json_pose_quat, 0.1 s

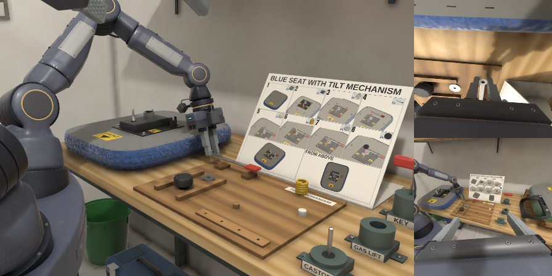R 284 -345 415, 62 67 -41, 75 -66 5, 110. L 526 287 52, 14 -27 -95, 88 48 0, 19. Base. Camera 248 -724 391, 24 93 -28, 97 -25 0
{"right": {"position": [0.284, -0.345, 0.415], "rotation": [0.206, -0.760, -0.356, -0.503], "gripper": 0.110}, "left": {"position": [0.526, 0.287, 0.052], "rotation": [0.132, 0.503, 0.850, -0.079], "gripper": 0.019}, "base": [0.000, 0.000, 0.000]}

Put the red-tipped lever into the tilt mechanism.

{"right": {"position": [0.283, -0.346, 0.415], "rotation": [0.205, -0.760, -0.356, -0.503]}, "left": {"position": [0.511, 0.322, 0.081], "rotation": [0.135, 0.501, 0.851, -0.080], "gripper": 0.000}}
